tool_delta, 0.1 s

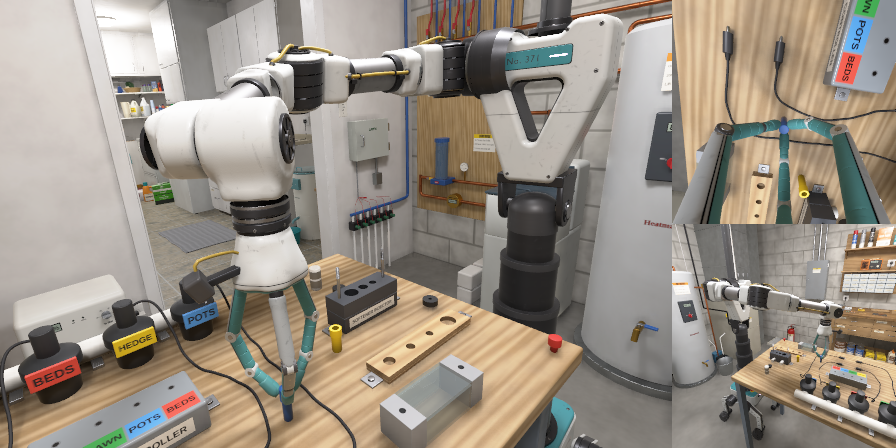R -83 318 368, 0 100 0, -33 0 94, 11, tips 0 -12 199, 10 6 199, -10 6 199. Base. Camera 365, -2 30 95, 100 7 0

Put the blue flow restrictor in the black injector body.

R490510483500500499489t500507497i492495497m509495497 B500500500
